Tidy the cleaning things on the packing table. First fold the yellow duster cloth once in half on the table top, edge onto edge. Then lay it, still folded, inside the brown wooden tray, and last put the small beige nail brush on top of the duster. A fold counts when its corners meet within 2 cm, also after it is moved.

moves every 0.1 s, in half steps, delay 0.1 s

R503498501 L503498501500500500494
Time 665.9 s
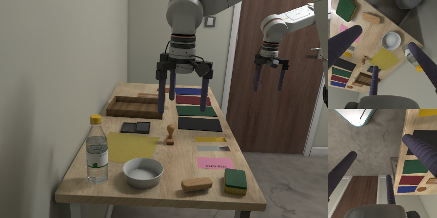C521 R612586544500600500429500430116e694506596 L514570432500600500429500430116e603468452

L497508508500504500500e488506513
L488522522500512500482e475514530
R502500499 L475544540500520500500e461522531
L463564556500530500487e446528522
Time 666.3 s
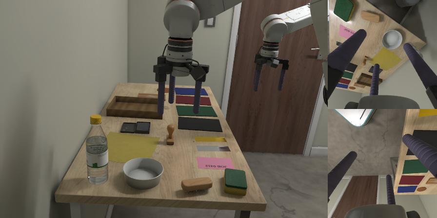C521 R612586544500600500429500430116e694506596 L511576437500600500423500437097e598471456

L456576566501536502500e440534516
L453578569501536502487
L455580570501536502500
L453580571501538502488
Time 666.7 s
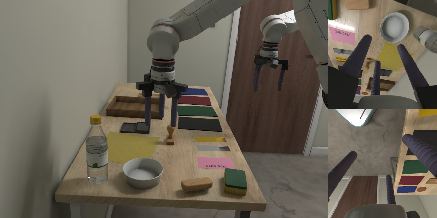C521 R612586544500600500429500430116e694506596 L501591450501600500410501457070e588477459

L453578569501538502500
L455576568501534502495
L463562558501530502500e451552522
L475544540502522504500e465540519
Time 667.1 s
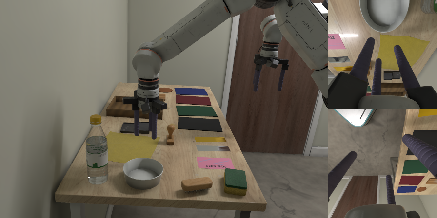C521 R612586544500600500429500430116e694506596 L491609465501600499401501483053e574488462

L488522522502512504500
L497504508
hold
hold
